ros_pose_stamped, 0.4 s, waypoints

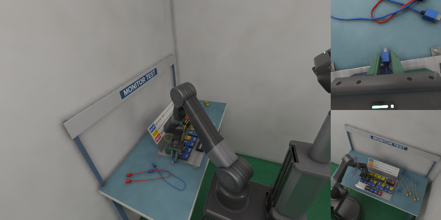R 459 -156 32, 3 44 -90, 100 -8 0, 23. Base. Camera 67 501 920, 44 -73 -52, -89 -45 -13
pose: {position: {x: 0.4590, y: -0.1560, z: 0.0321}, orientation: {x: -0.716, y: -0.660, z: -0.167, w: 0.154}}
gripper: {position: 0.0227}
base: {forward: 0.0000, left: 0.0000, turn_left: 0.000}

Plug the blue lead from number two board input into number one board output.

pose: {position: {x: 0.4590, y: -0.1560, z: 0.0323}, orientation: {x: -0.713, y: -0.662, z: -0.169, w: 0.156}}
gripper: {position: 0.0000}
base: {forward: 0.0001, left: 0.0004, turn_left: 0.000}
